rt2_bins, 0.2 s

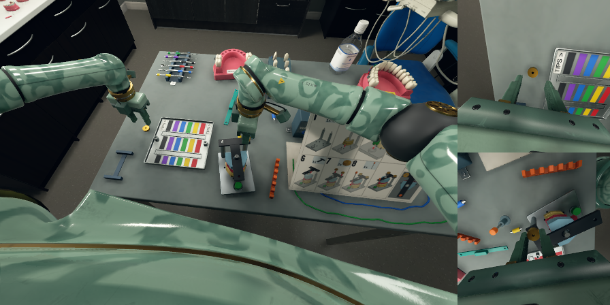R 433 50 123, 0 0 -100, -100 -7 0, 24. L 446 445 63, -1 0 -100, 2 -100 0, 46. Base. Head 15 60. Camera 102 18 592, 48 13 -87, 26 -97 0

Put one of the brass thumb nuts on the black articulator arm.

0 128 128 128 127 129 45 210 128 128 128 128 128 128 149 128 128 128 128 128
